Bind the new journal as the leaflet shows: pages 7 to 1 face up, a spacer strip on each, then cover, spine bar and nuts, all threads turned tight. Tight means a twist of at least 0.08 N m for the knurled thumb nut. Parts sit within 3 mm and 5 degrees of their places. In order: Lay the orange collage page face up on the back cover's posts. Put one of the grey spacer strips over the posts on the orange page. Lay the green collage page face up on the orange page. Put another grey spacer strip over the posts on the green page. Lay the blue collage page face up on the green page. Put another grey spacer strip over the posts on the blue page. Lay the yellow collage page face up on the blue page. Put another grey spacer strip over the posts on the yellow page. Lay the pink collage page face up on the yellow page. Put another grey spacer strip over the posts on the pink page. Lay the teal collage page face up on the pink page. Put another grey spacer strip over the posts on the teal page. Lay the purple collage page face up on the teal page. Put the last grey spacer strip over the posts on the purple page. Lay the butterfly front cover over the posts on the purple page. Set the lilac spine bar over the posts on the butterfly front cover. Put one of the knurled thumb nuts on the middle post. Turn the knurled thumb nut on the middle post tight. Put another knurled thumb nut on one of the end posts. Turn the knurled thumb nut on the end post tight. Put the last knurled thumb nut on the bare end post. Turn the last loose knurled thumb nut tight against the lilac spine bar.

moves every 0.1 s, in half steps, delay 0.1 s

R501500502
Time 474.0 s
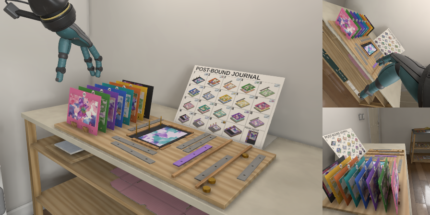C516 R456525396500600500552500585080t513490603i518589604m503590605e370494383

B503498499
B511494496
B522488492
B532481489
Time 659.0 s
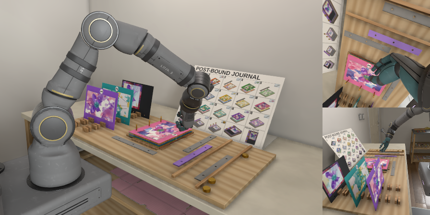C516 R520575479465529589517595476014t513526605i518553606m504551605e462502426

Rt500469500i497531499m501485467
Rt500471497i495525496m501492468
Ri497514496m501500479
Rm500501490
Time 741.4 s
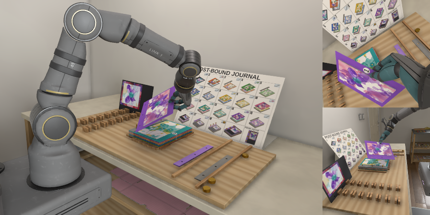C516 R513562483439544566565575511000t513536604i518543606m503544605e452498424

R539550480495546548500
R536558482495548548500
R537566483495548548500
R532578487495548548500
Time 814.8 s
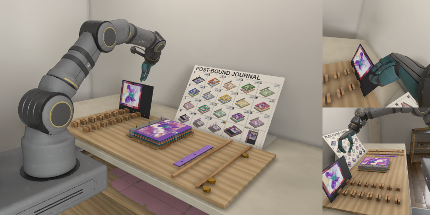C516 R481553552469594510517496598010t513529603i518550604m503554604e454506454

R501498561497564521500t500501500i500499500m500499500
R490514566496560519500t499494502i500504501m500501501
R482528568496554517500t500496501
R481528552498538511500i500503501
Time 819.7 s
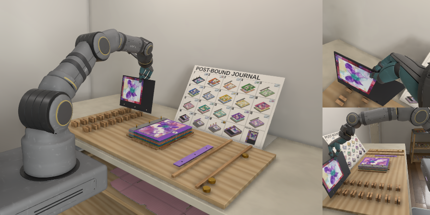C516 R480557568462589525564506577000t514534604i518543606m506544604e448515465

R596410431
R606432413
R609454399
R610474389
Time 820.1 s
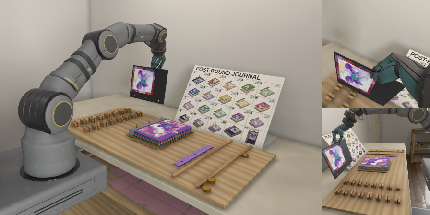C516 R495544557462589525564506577000t513535604i518543606m506544604e454513460

R606486384
R604494381499502503500e530474450
R600498381499504506500
R583508385499516517500
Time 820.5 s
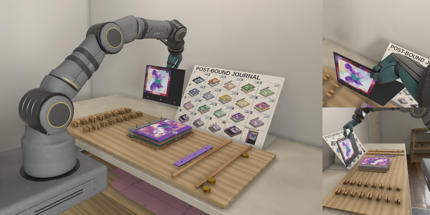C516 R512541539461589525564506576000t513535604i518543606m506544604e460507451

R562514393499528532500
R539524406499538543500
R524526418500542548500
R515530426498544549500
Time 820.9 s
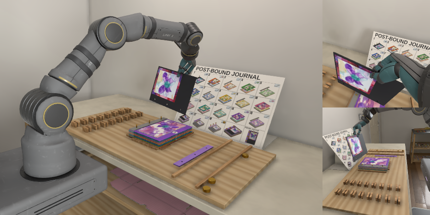C516 R522544523451581532573518566000t513535604i518543606m506544604e463504444

R511530431498544549500
R509530432499544550500
R508530431499544550500
R508530431499544550500
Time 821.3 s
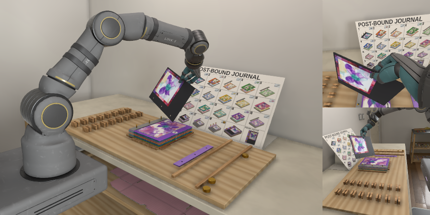C516 R523548512440566545579539547000t513535604i518543606m506544604e462501439

R508530431498544549500
R506530432500544548500
R506530432501544549500
R505532430499544550500
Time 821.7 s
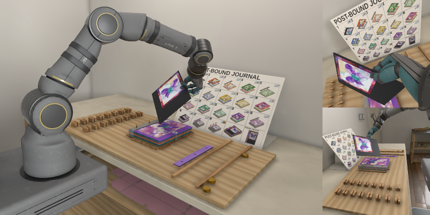C516 R524553502438549561575560528000t513535604i518543606m506544605e462499435

R505532430499544550500
R503538431499544550500
R503548434499544550500
R501564435498544549500
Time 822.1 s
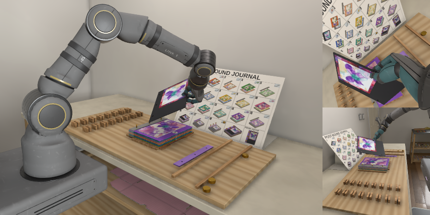C516 R525558491443533576560579511000t513535604i518543606m506544605e462498432

R498584437500542548500
R494608442500542548500
R493622448499538543500
R493596464499528532500
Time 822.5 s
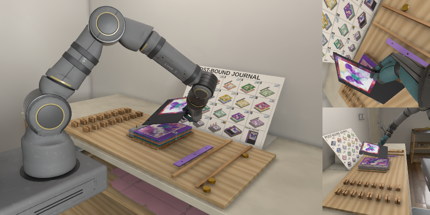C516 R525571482456519588537593499000t513535604i518543606m506544605e465499430

hold
hold
R499506498
R500502500
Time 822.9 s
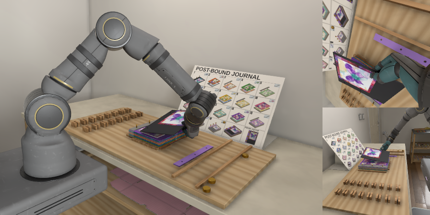C516 R524581478463515592527596495000t513535604i518543606m506544605e469502431

hold
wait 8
R482502516495502510500
R463506531489504519500
R450510541483506525500
